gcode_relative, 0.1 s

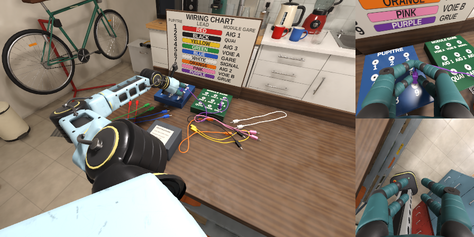R 396 -285 195, 0 0 -100, -23 -97 0, 25, tips 19 -20 131, 19 20 131, -19 20 131, -19 -20 131. L 381 702 80, 74 31 -59, 38 -93 0, 0, tips 18 3 129, 19 -6 130, -19 -10 130, -19 12 131. Base. Head 66 44. Camera 85 76 531, 29 66 -69, 92 -40 0

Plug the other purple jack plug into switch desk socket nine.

T1 G91 G1 X0.0 Y0.0 Z0.0 A0.0 B0.0 C0.0 S24.5
T2 G91 G1 X-3.0 Y-0.6 Z0.6
T2 M100 (index) 0.0 1.6 0.0
